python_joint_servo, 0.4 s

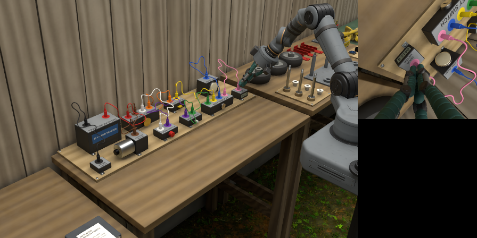R joints 51 -27 44 92 45 38 -78, 688 -209 79, 51 25 -82, -8 96 25, 4. Torso joints 722. Base. Camera -410 1280 937, 62 -61 -50, -70 -72 1
arm.servo_j([0.886, -0.480, 0.759, 1.608, 0.782, 0.655, -1.354])
arm.gripper.move(0.004)
torso.move(0.722)
base.move(0.000, 0.000, 0.000)

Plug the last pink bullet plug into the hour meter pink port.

arm.servo_j([0.882, -0.478, 0.758, 1.605, 0.779, 0.657, -1.348])
arm.gripper.move(0.000)
